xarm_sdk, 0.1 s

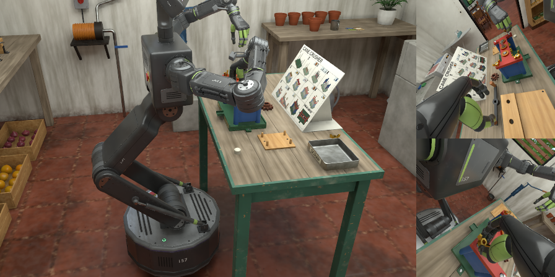R 286 -150 1001, -1 -1 -100, -24 97 -1, 11, tips 15 34 124, 24 61 125, 6 59 125, -10 43 56, -22 42 51. L 437 263 1060, -1 0 -100, -29 96 0, 45, tips 15 -17 124, 24 -77 125, 6 -77 125, -10 -40 66, -21 -39 59. Base. Camera -245 -1541 1615, 24 83 -50, 96 -28 0
right.set_servo_cartesian([285.8, -149.5, 1001.4, -179.5, -0.6, -166.2])
right.set_gripper_position(97)
right.move_thumb(15.1, 34.1, 124.0)
right.move_index(23.8, 61.3, 125.1)
right.move_middle(5.9, 58.6, 125.4)
right.move_ring(-10.0, 43.2, 55.8)
right.move_little(-21.9, 41.8, 50.6)
left.set_servo_cartesian([436.8, 263.4, 1060.4, 180.0, -0.3, -163.4])
left.set_gripper_position(401)
left.move_thumb(14.8, -16.6, 124.1)
left.move_index(23.8, -76.7, 125.2)
left.move_middle(6.3, -77.1, 125.0)
left.move_ring(-10.2, -40.2, 65.7)
left.move_little(-21.1, -39.3, 59.5)
base.move(0.0, 0.0, 0.0)

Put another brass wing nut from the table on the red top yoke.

right.set_servo_cartesian([288.2, -150.8, 998.3, -179.5, -0.6, -166.2])
right.set_gripper_position(0)
right.move_thumb(15.1, 48.1, 120.0)
right.move_index(22.5, 53.8, 122.5)
right.move_middle(5.7, 51.0, 122.1)
right.move_ring(-10.3, 42.6, 55.8)
right.move_little(-21.5, 41.8, 50.5)
left.set_servo_cartesian([436.9, 263.5, 1060.3, 180.0, -0.3, -163.4])
left.set_gripper_position(404)
left.move_thumb(14.6, -15.7, 124.2)
left.move_index(23.8, -76.6, 125.1)
left.move_ring(-10.3, -40.2, 65.6)
left.move_little(-20.9, -39.6, 59.4)
base.move(0.1, -0.1, 0.0)
